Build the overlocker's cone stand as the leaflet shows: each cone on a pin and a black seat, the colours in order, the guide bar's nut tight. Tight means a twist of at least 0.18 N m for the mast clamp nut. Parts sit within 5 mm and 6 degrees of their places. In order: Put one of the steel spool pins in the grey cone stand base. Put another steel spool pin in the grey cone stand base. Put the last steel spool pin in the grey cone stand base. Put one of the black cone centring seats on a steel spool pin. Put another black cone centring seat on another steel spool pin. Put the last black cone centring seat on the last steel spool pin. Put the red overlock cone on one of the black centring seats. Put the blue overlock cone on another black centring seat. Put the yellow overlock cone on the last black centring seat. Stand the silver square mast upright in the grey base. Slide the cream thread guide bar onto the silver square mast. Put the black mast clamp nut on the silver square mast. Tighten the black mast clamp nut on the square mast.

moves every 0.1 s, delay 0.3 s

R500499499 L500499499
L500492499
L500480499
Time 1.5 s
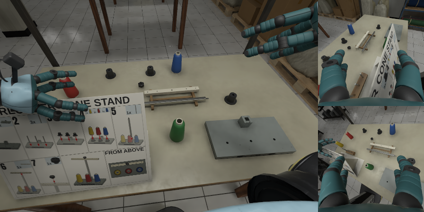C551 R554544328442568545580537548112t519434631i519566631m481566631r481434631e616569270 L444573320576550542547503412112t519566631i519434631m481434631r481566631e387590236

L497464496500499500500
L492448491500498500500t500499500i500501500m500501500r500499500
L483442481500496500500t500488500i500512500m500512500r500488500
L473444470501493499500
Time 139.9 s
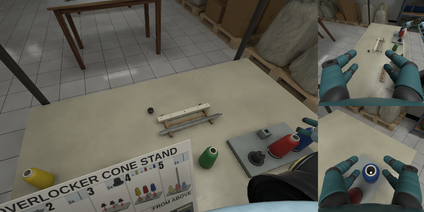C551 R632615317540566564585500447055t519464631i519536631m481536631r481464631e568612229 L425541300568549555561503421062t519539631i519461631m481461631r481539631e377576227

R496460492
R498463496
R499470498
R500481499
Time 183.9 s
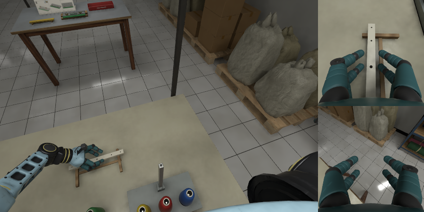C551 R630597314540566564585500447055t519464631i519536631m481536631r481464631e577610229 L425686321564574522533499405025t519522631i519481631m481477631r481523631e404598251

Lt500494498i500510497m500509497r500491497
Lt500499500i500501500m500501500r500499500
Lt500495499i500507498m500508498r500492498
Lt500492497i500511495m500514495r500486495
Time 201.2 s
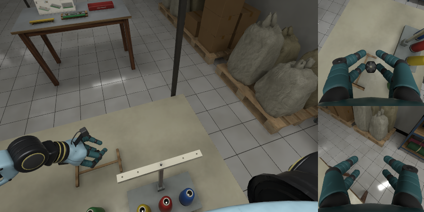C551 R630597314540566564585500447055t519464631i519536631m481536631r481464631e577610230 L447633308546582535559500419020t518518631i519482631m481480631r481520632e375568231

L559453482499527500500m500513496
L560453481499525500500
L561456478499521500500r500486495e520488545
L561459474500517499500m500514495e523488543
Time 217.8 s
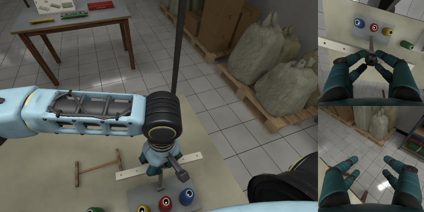C551 R630597314540566564585500447055t519464631i519536631m481536631r481464631e576610229 L499610289500600500427500432018t518517631i519483631m481483631r481517631e423549282

L499499498500424499500
L500500498501424500500
L500500498500424500500
L500500499500424500500e501497500
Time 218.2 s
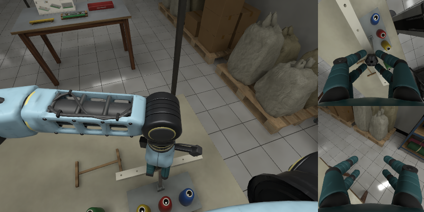C551 R630597314540566564585500447055t519464631i519536631m481536631r481464631e576610229 L499610289500600500501500400018t518517631i519483631m481483631r481517631e423548282

L499499499500425500500
L499499499500428500500
L499499498500447500500
hold
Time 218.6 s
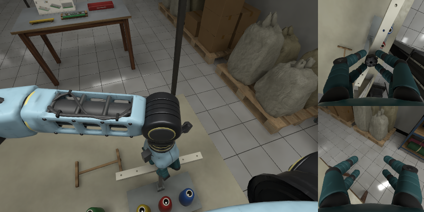C551 R630596314540566564585500447055t519464631i519536631m481536631r481464631e576610230 L499610289500600500574500432018t518517631i519483631m481483631r481517631e423547282

hold
Lt500495500i500505500m500504500r500495500
hold
Lt500495500i500505500m500504500r500495500
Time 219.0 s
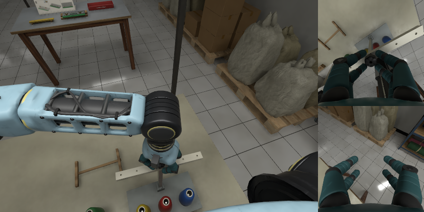C551 R630596314540566564585500447055t519464631i519536631m481536631r481464631e577609230 L499610289500600500596500472018t518517631i519483631m481483631r481517631e423547282

Lt500495500i500505500m500504500r500495500
Lt500495500i500505500m500504500r500495500
Lt500495500i500505500m500504500r500499500
Lt500495500i500506500m500499500
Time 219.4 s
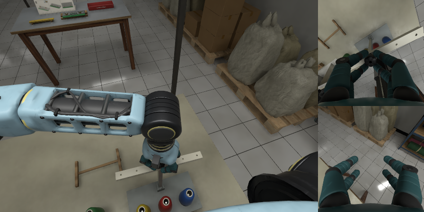C551 R630596314540566564585500447055t519464631i519536631m481536631r481464631e577610230 L499610289500600500596500473007t518511631i519488631m481487631r481512631e423547282

Lt501500500i500506499m500499500r500501499
Lt500497498i500506497m500507498r500491497
Lt500493496i500510494m500514494r500485494
L499500499500503500500m500513495
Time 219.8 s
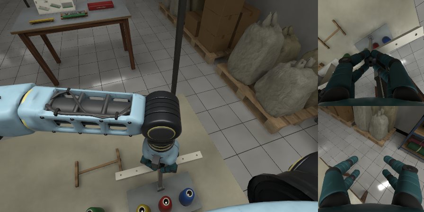C551 R630596314540566564585500447055t519464631i519536631m481536631r481464631e577610230 L499610289500600500596500473000t519507632i519492632m481487631r481512631e423547282

L499499498500522500500r500489495
L499499498501545500500i500510495m500509496r500491496
L500499498501563500500
L500499499500572500500t499493497i500512494m500510495r500489495e500499500
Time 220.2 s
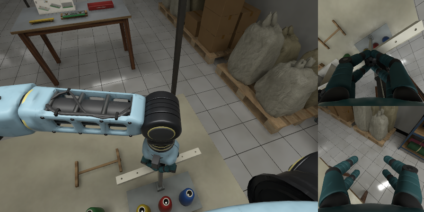C551 R630596314540566564585500447055t519464631i519536631m481536631r481464631e577610230 L499610289500600500595500468000t519506630i519493630m481492630r481507630e423547282

Re498498499 L500499499500574500500t499492497i500513494m500511495r500488495
L499499499500575500500t499491496i500515493m500513494r500486494
L499499498500576500500
L499499498500576500500r500487493
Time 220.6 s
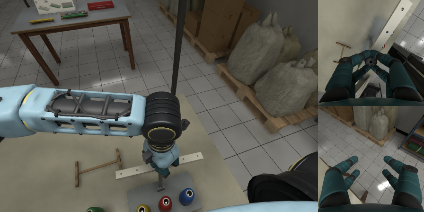C551 R630596314540566564585500447055t519464631i519536631m481536631r481464631e577609230 L499610289500600500551500414000t519505630i519493630m481493630r481506630e423547282

L499499498500576500500i500515493r500487493
L499499499500576500500
L500499499500576500500
L500499499500576500500
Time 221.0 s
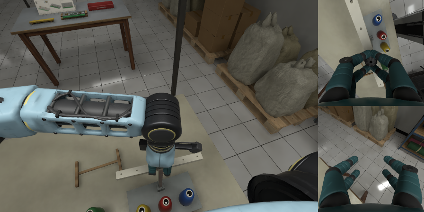C551 R630597314540566564585500447055t519464631i519536631m481536631r481464631e576610229 L499611289500600500471500404000t519504630i519494630m481494629r481505630e423548282

L500499499500576500500e500498500
L499499498500576500500
L499499498500576500500
L499499498500576500500
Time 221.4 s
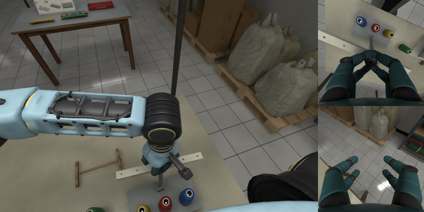C551 R630597314540566564585500447055t519464631i519536631m481536631r481464631e576609229 L499611289500600500406500465000t519504630i519495630m481494629r481505630e423549282

L499499499500576500500
L499499499500576500500e500498500
L499499499500576500500
L500499498500576500500
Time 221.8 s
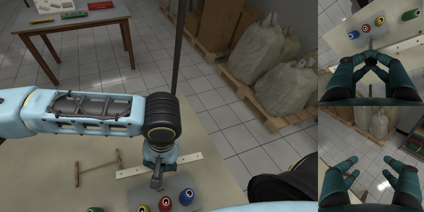C551 R630596314540566564585500447055t519464631i519536631m481536631r481464631e577610229 L499610289500600500407500536000t519504630i519495630m481494629r481505630e423549282

L500499498500576500500
L500499498501576500500
L499499499501575500500e500498500
L499499498501576500500
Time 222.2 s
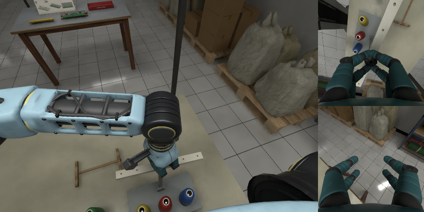C551 R630596314540566564585500447055t519464631i519536631m481536631r481464631e577609230 L499610289500600499463501593000t519504630i519495630m481494630r481505630e423549282

L499499498500576500500
L499499498500576500500
L499499499500576500500e499499500
L499499499500572500500
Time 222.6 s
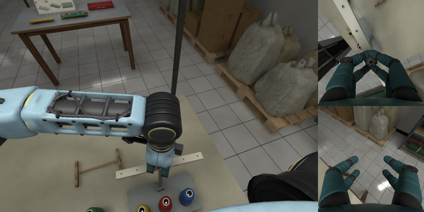C551 R630596314540566564585500447055t519464631i519536631m481536631r481464631e577609230 L499610289500600500543500590000t519504630i519495630m481494629r481505630e423549282

L499499499500553500500
hold
hold
hold
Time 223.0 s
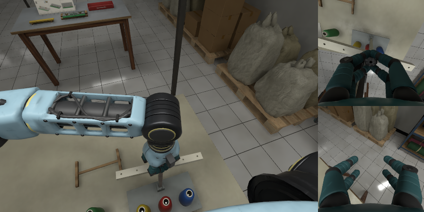C551 R630597314540566564585500447055t519464631i519536631m481536631r481464631e576610229 L499611289500600500594500535000t519504630i519495630m481494629r481505630e423550282

hold
hold
Li500514493
Lt499497498i500508495m500507496r500493496
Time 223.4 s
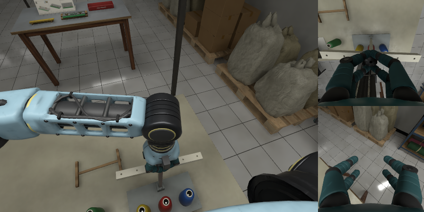C551 R630597314540566564585500447055t519464631i519536631m481536631r481464631e576610229 L499611289500600500597500525000t519504630i519494630m481494630r481506630e423550282

Lt499506500i500497499m500497500r500503500
Lt499512501i500489500m500490501r500511501
Lt499512501i500488501m500489501r500511501
Lt500511501i500489501m500489501r500512501
Lt500507501i500495501m500495501r500508501
Li500499501m500499501r500506501
L500500498500497500500t500501500i500501500m500501500r500501500
